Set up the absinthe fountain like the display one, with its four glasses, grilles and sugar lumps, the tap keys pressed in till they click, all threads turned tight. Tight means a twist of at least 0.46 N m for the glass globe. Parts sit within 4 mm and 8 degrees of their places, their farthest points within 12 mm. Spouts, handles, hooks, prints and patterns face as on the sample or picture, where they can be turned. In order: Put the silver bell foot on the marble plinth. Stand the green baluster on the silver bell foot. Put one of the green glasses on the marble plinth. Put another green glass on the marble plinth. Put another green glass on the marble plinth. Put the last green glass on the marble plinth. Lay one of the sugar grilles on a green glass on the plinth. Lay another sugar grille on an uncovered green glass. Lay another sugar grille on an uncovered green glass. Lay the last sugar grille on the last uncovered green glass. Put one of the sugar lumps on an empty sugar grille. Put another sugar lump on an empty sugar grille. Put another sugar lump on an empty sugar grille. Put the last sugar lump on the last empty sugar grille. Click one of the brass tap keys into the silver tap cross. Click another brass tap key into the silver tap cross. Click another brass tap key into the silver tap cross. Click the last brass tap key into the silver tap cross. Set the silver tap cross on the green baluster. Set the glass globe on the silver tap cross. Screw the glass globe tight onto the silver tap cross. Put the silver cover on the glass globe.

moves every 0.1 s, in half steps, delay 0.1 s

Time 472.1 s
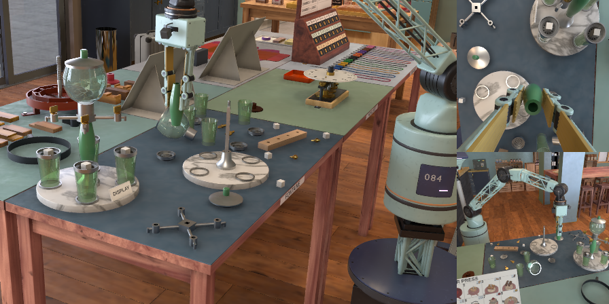C521 R473623683498600499419499559041e584515729

R587428515
R589434513
R593444513
R593454511
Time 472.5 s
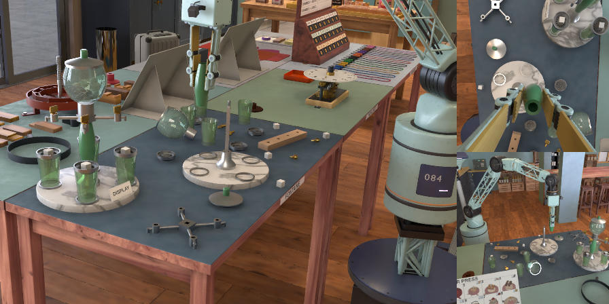C521 R489610686497600500419498559041e597502732

R578472506
R556490502
R528504500
R510506501
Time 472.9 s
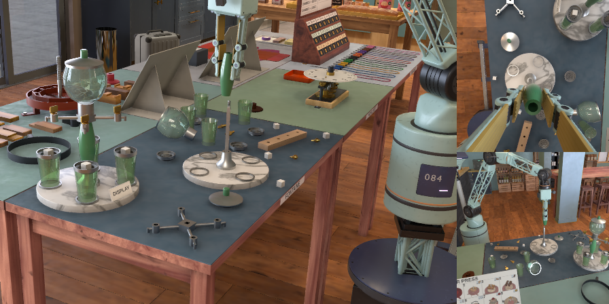C521 R505604687498600500419498559041e611490736

hold
hold
hold
hold
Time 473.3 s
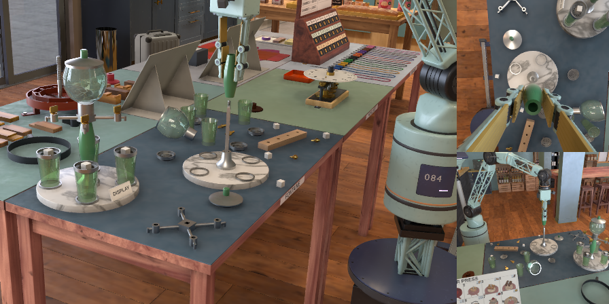C521 R507605688500600500419500559041e611491735

R500508500
R500516500
R498522500
R500520500498500500500
